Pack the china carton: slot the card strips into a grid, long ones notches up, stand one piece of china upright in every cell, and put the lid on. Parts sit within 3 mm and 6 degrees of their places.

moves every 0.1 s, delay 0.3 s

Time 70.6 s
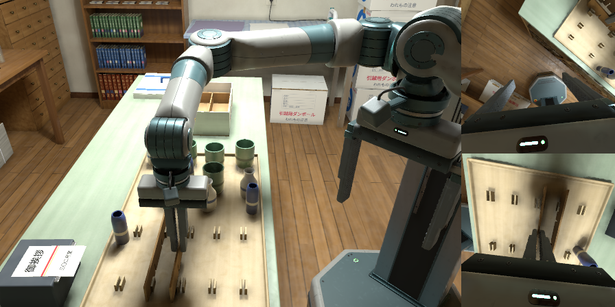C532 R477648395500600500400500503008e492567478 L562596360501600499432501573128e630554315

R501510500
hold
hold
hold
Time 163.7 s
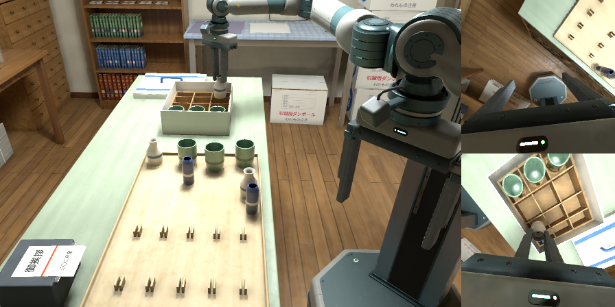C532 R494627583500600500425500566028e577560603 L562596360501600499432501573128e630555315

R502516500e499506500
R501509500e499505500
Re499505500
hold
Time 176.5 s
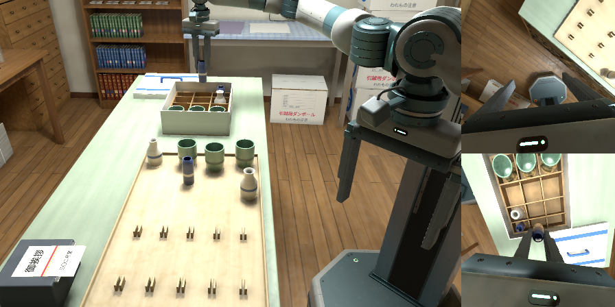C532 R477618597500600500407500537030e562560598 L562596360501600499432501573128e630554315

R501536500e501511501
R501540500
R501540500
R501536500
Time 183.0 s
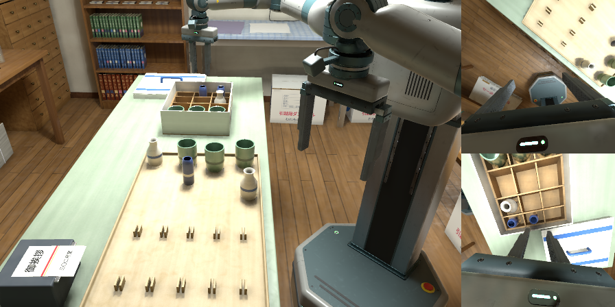C532 R475626602500600501407500537045e552560639 L552596400501600499432501573128e620553355

R520500427
R520500427
R519500427
R519500428
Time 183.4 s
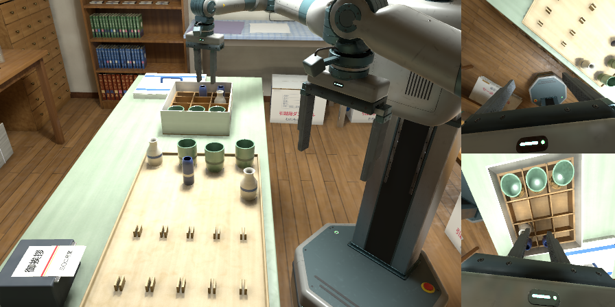C532 R482626579500600501407500537045e544561636 L552597400501600499432501573128e620553355

R519500428499499500500
R520500429
R520500429
R520500429
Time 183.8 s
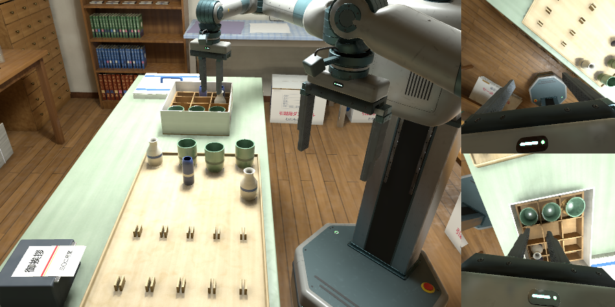C532 R488627555500600501407500537045e530561628 L552596400501600499432501573128e620553355

R520499428
R520499428
R520500428e448505432 Le500501500
R520500428
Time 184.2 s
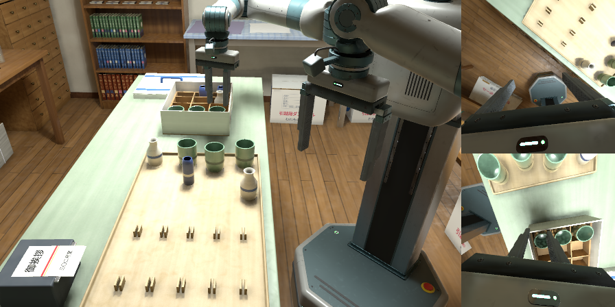C532 R494627532500600501407500536045e512563615 L552596400501600499432501573128e620553355

R519499428
R520499429
R520500429
R520500429e473501420
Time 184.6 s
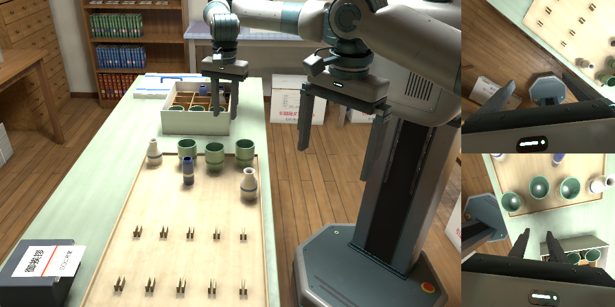C532 R500627509500600500407500536045e495565593 L552597400501600499432501573128e620553355

R520500428
R520500428
R520500428
R519501431
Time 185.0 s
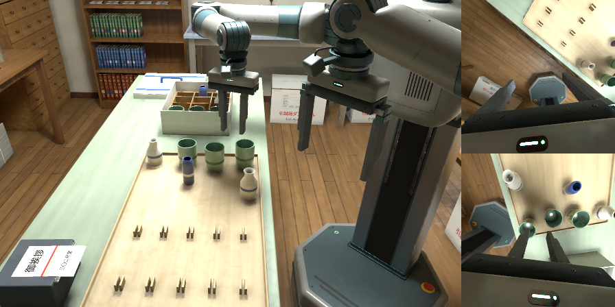C532 R506628486500600501407500536045e484566567 L552597400501600499432501573128e620553355

R517506440
R513510453
R508510472
R504505487
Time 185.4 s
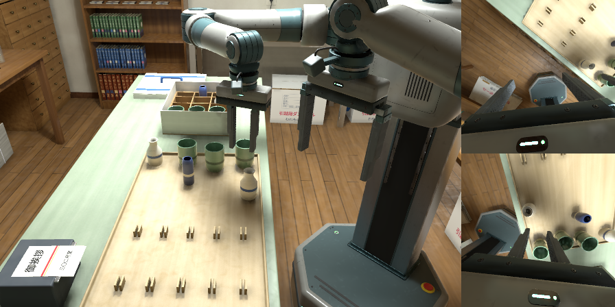C532 R512628462500600501407500536045e480566540 L552596400501600499432501573128e620553355

hold
hold
hold
hold
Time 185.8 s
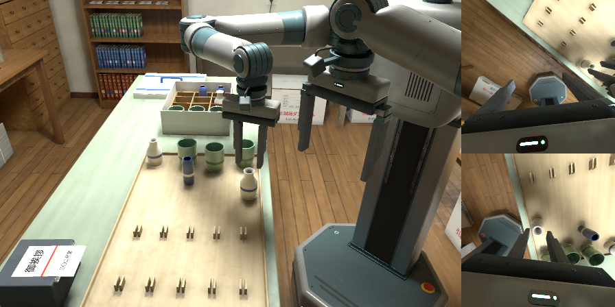C532 R516631450500600501407500536045e481568527 L552597400501600499432501573128e620553355

hold
hold
R501500501
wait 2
R501499501
hold
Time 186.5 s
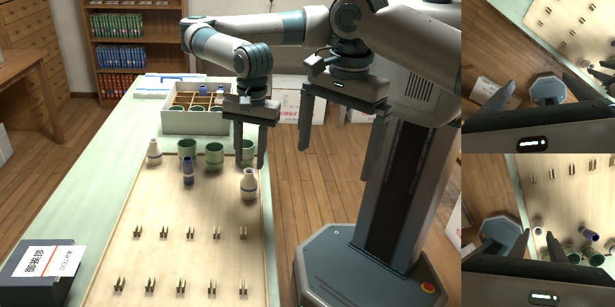C532 R516631450500600500407500536045e481568527 L552596400501600499432501573128e620553355

hold
R501508500
R501517500
R502526500
R502526500
R501519500
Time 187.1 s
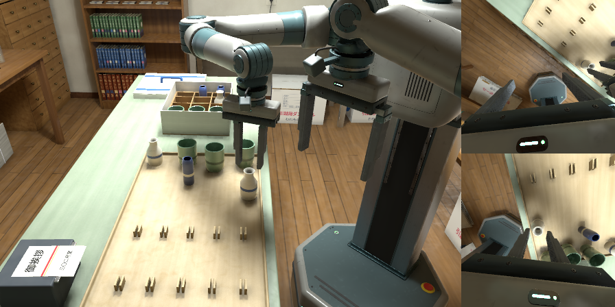C532 R516631450500600500407500536045e481569527 L552596400501600499432501573128e620553355

hold
hold
hold
R502499501500500500474
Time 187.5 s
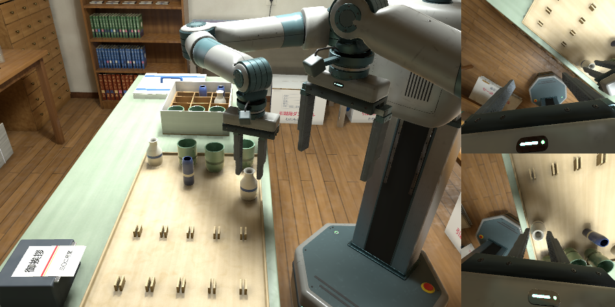C532 R516640450500600500407500536045e481574527 L552597400501600499432501573128e620553355

hold
hold
hold
hold
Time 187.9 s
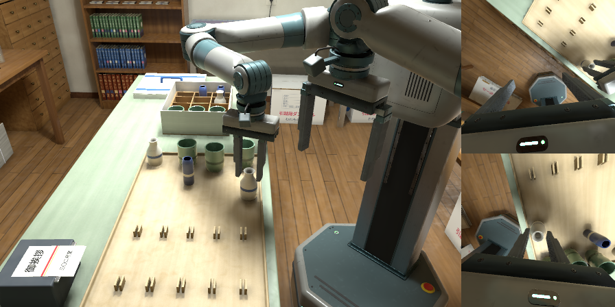C532 R516641450500600500407500536041e481574528 L552596400501600499432501573128e620553355

hold
R501491500
R501482500e499488499
R501470500
R501463500
R501464500
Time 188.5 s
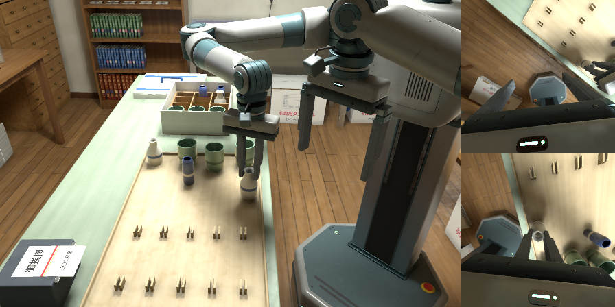C532 R516640450500600500407500536028e481574528 L552597400501600499432501573128e620553355

R501471500
R501482500
hold
R501496500
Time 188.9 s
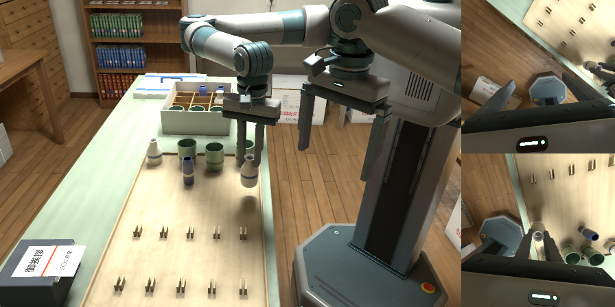C532 R516629450500600500407500536028e481568527 L552596400501600499432501573128e620553355

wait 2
R501494501
R501488501
R501479500
R500473503
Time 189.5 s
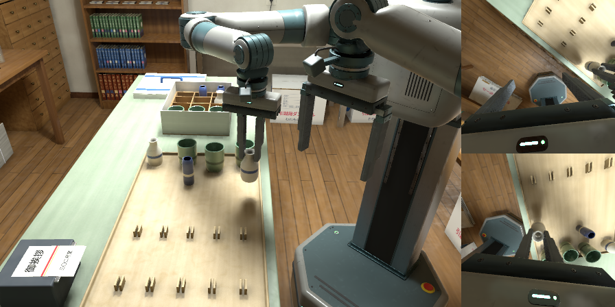C532 R516626450500600500407500536028e481565527 L552597400501600500432501573128e620553355

R496468517
R492467534
R487475552
R484485562e502493566
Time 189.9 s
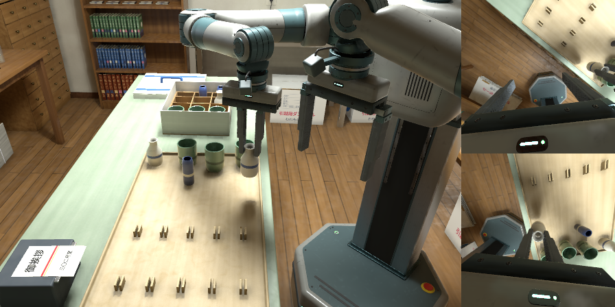C532 R516621450500600500407500536028e481563527 L552597400501600499432501573128e620553355

R482494567
R481498568
R482499568
R482499568
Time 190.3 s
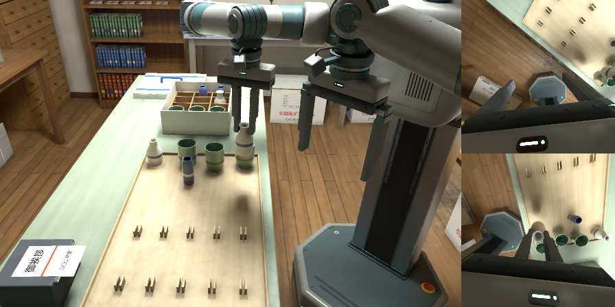C532 R512613464500600499407500536028e480559542 L552596400501600500432501573128e620553355

R483499568
R483499567
R483499567
R482499567
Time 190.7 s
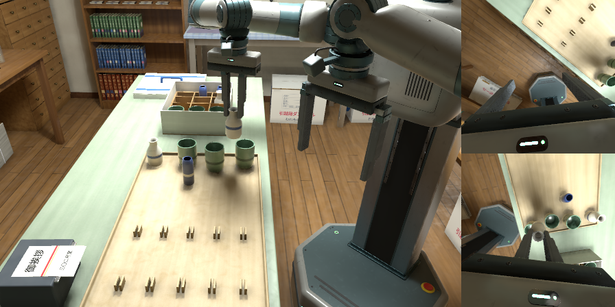C532 R505613486500600499407500536028e484560567 L552596400501600500432501573128e620553355

R482498567
R482498568
R482498568
R482499568501500501500
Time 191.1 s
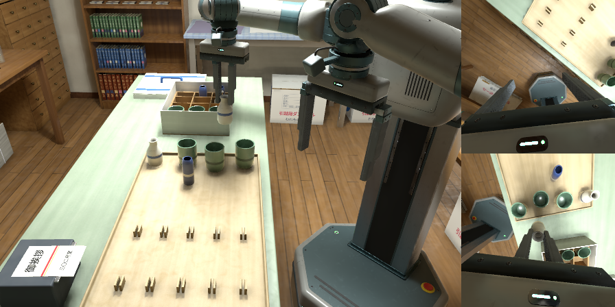C532 R499613507500600499407501536028e494561591 L552596400501600500432501573128e620553355

R482498567
R482498567e547503542 Le499501500
R483498567e546505538
R482499568
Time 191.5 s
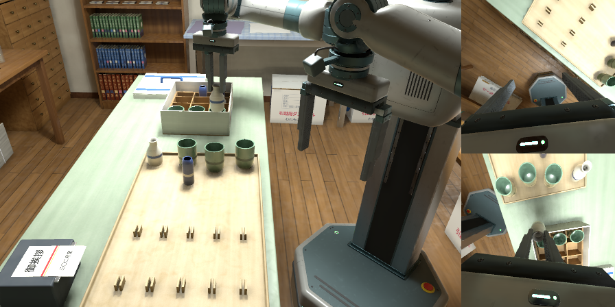C532 R492613529500600499407501536028e509562611 L552596400501600500432501573128e620553355

R482499568
R482499568
R483499567e536502522
R483500565e531503517
